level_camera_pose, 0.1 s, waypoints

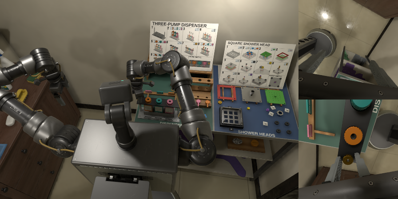R -121 1064 782, 0 100 0, 26 0 -96, 33. L -497 891 698, 0 100 0, -5 0 100, 110. Base. Camera 2057, -4 81 59, 100 6 0
R470766446500600500526500404033 L376723425500600500495500600110 B500500500

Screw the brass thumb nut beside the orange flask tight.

R470766446500600500595501467033 L376723425500600500496500600110
